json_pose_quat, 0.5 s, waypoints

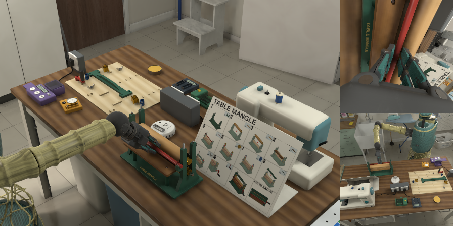R 849 -299 149, 53 37 -77, 63 43 64, 20. Base. Camera 754 -1606 1204, 10 82 -57, 99 -13 -1
{"arm": {"position": [0.849, -0.299, 0.149], "rotation": [0.159, 0.437, 0.832, 0.303], "gripper": 0.020}, "base": [0.000, 0.000, 0.000]}

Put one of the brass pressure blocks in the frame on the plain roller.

{"arm": {"position": [0.837, -0.308, 0.177]}}
